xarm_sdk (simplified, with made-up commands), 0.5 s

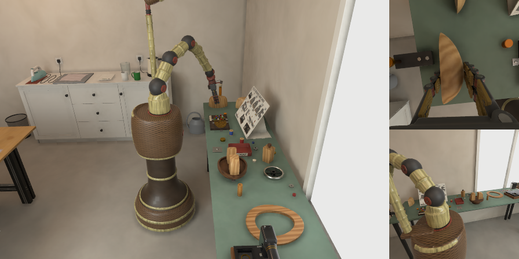R 460 533 66, 23 0 -97, 0 -100 0, 49. Base. Camera 457 -1891 1083, -8 87 -48, 100 7 -3
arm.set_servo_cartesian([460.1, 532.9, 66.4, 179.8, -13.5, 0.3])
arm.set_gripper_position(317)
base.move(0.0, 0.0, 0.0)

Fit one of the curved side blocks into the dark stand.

arm.set_servo_cartesian([459.7, 494.0, 128.4, 179.9, -13.6, -3.1])
arm.set_gripper_position(243)
base.move(-0.1, 0.1, 0.0)
